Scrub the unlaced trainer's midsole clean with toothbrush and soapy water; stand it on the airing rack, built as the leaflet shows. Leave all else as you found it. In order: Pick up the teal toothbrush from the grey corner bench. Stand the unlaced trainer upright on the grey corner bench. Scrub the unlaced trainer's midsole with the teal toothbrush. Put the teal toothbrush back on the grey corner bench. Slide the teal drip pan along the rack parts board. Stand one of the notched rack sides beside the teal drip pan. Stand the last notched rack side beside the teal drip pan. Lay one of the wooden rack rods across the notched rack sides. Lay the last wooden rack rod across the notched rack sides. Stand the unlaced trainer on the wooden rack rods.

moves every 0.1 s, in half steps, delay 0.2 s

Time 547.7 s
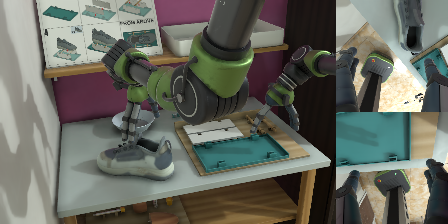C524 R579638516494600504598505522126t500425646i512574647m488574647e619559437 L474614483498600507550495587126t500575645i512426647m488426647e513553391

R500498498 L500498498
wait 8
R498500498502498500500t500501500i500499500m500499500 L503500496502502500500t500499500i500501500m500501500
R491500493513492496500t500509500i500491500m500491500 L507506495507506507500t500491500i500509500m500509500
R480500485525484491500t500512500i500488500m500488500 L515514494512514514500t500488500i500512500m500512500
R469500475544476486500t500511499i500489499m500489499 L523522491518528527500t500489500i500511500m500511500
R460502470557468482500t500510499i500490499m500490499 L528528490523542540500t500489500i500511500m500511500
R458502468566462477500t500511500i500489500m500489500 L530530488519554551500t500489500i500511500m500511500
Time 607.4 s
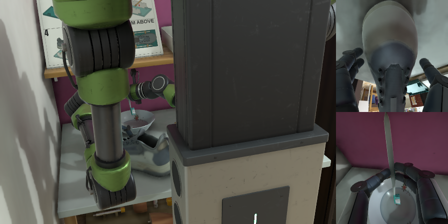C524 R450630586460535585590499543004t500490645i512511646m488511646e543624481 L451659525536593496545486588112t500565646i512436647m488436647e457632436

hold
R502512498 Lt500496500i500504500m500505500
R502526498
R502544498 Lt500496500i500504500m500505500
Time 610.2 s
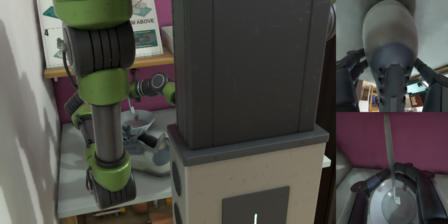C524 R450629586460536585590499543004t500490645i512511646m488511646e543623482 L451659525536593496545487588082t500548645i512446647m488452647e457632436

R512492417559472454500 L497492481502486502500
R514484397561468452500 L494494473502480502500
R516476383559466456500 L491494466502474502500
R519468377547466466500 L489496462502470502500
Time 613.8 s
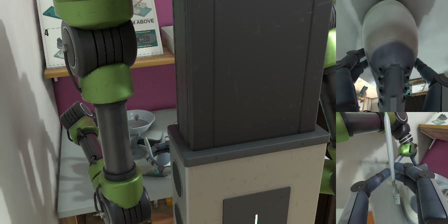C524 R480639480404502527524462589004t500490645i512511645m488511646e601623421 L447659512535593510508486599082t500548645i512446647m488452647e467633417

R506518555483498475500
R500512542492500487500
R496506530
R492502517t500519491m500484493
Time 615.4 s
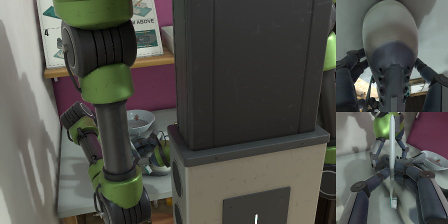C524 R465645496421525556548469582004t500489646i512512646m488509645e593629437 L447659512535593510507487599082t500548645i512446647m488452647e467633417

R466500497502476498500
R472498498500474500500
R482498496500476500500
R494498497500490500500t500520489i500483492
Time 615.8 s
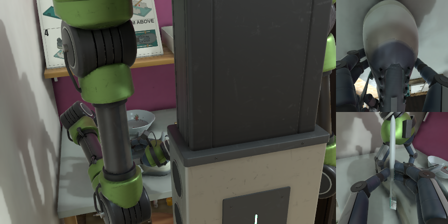C524 R457645496417525550541467585004t500489646i512512646m488509645e587631441 L447659512535593510507487599082t500549645i512447647m488452646e467633417

R506498501502504500500
R516498502502518500500
R524500501502522500500
R534500501500520502500t500520490m500488495
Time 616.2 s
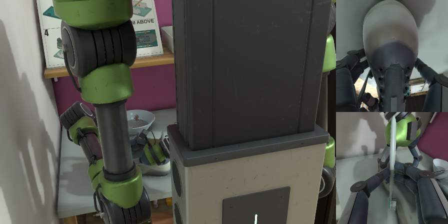C524 R456645496415525547538467587004t500489645i512512646m488509644e584632441 L447659512535593510508486599082t500549645i512447647m488452646e467633417

R542498500498516502500
R553498499495510503500
R557498496495504503500
R560498492495496503500
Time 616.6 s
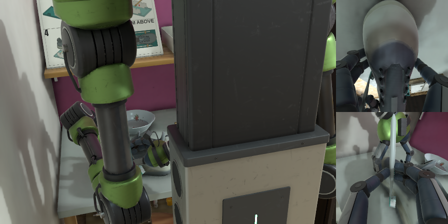C524 R462645496421525556547468582004t500489645i512512646m488509645e589630439 L447659512536593510507487599082t500549645i512447647m488452646e467633417

R558498490498490502500
R556498490498478500500
R554500491500466500500
R548498491500452502500
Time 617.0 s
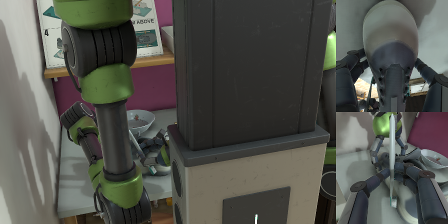C524 R471645496419525553546471584004t500489645i512512645m488509645e595628433 L447659512536593510507487599082t500549645i512447647m488452646e467633417

R542498492502444502500
R533496497502456502500
R524496501
R510498499
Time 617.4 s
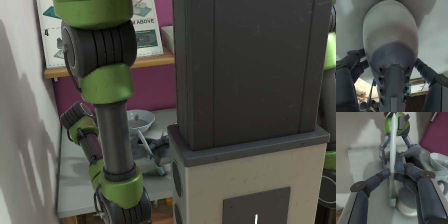C524 R478645494410525534527471592004t500489645i512512646m488509645e590628427 L447659512535593510507486599082t500549645i512447647m488452646e467633416

R496498497500500500500
R482498497500520498500
R469500502500540498500
R461500503502552498500
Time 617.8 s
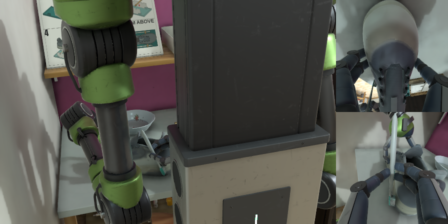C524 R480645494406525525518472594004t500489645i512512646m488509645e587629427 L447659512535593510507486599082t500549645i512447647m488452646e467633416

R457498506502550500500
R453496507502536502500
R448496509504524503500
R444498508504512501500
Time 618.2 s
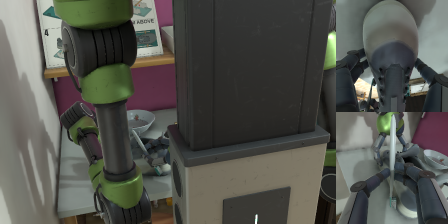C524 R474645495417526549542471586004t500489645i512512646m488509645e595627429 L447659512535593510507486599082t500549645i512447647m488452646e467633417

R443500506506504497500m500489496
R445500504506498497500
R449500503506492497500
R458500500504484499500
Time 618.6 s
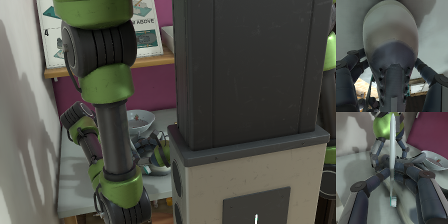C524 R465645496421525556548469582004t500489645i512512646m488510645e593629437 L447659512535593510507487599082t500549645i512447647m488452646e467633417

R466500499502478500500
R474498498500474500500
R482500496500478500500
R494498497500490500500
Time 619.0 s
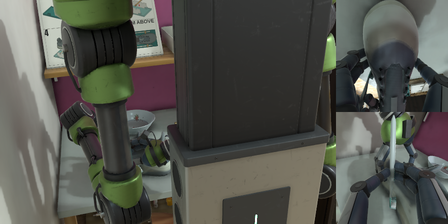C524 R457645496417525550541467585004t500489645i512512646m488509645e587631441 L447659512535593510507487599082t500549645i512447647m488452646e467633417

R506498501502504500500
R516498502502516500500
R524498501502522500500
R532500500500522502500
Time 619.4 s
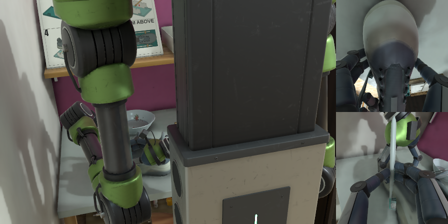C524 R456645496415525547538467586004t500489645i512512646m488509645e584632441 L447659512535593510508486599082t500549645i512447647m488452646e467633417

R542498500498516502500
R551498497495508503500
R557496496495502503500
R560498492495498503500
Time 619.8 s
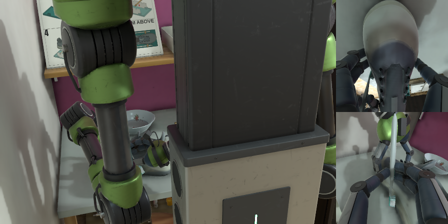C524 R462645497421525556547468582004t500489645i512512646m488509645e589630440 L447659512536593510507487599082t500549645i512447647m488452646e467633417

R558498490498492502500
R556500490500480500500
R554500491500466500500
R547500493500450500500
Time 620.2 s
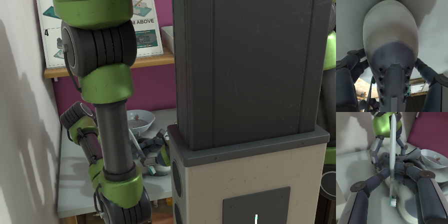C524 R471645495419525553546471584004t500489645i512512646m488509646e595628433 L447659512535593510507487599082t500549645i512447647m488452646e467633417

R541498494500444502500
R533496497502456502500
R524496499502474502500
R519496493
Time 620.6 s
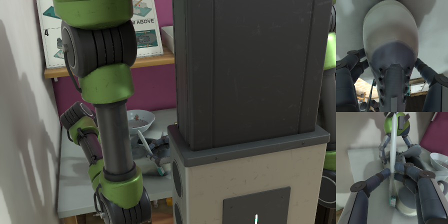C524 R479645494408525530523471593004t500489645i512512646m488509646e590628427 L447659512535593510507486599082t500549645i512447647m488452646e467633416

R519496482
R520494474 Lt500474497i500518499
R518494472
R511496479
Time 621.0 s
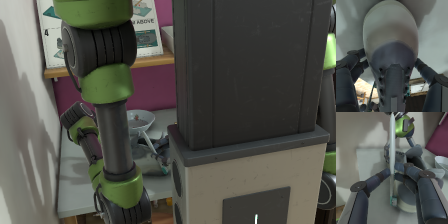C524 R482644492406524524516471594004t500490645i512512646m488510646e587628426 L447659512535593510507486599082t500549645i512447647m488452646e467633416

Rt500520490m500486494
hold
hold
R492494487505500509500
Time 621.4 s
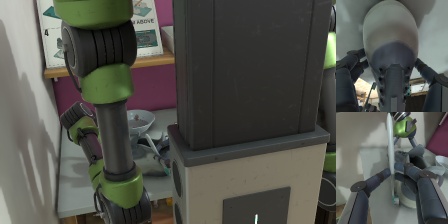C524 R484644489406525524516471594004t500490645i512512645m488511646e589627423 L447659512535593510508486599082t500549645i512447646m488452646e467633417

R482486473514502518500
R467478459522502529500
R459468450527504536500
R450452455519500537500
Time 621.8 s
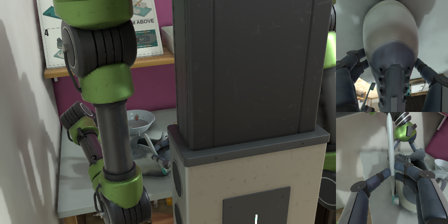C524 R482643487405518525518468593004t500490645i512512645m488511646e591626422 L447659512536593510508486599082t500549645i512447646m488452646e467633417

R446434466505498533500
R447410491492494525500
R452392511486494516500
R465380535488498512500
